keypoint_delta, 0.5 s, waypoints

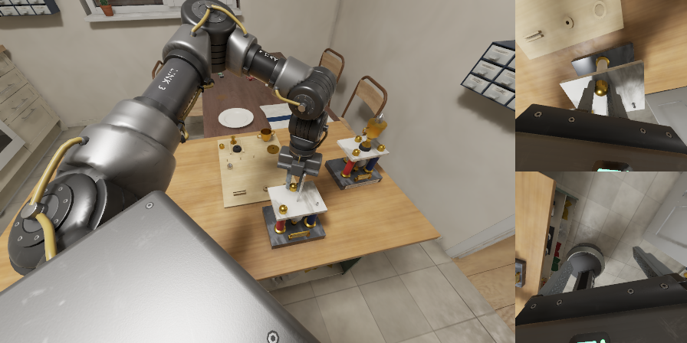R 578 372 53, 0 100 0, 76 0 -65, 110. L 110 474 372, -4 99 -12, 95 0 -31, 23. Base. Head 41 48. Camera 637, 0 74 67, 100 0 0

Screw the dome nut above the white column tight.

R500500500 L492501501530500524498500475 B500500500
